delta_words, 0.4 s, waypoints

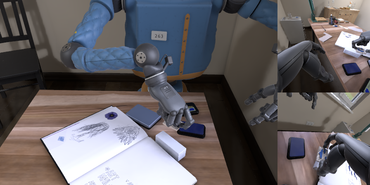R 98 493 530, 1 100 -1, 62 -1 -78, 28, tips 17 16 108, 27 76 109, 6 45 64, -14 43 56. L 336 457 540, -62 77 15, 14 -9 99, 53, tips 17 1 124, 28 -93 125, 6 -44 75, -13 -40 66. Camera 570, -1 58 82, 100 1 0

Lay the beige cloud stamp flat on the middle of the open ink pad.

R right 65 down 13 away 43 ccw 6 close 15t501508499i500493498m500500501r500500500 L right 0 close 1t500500500i500500500m500500500r500500500
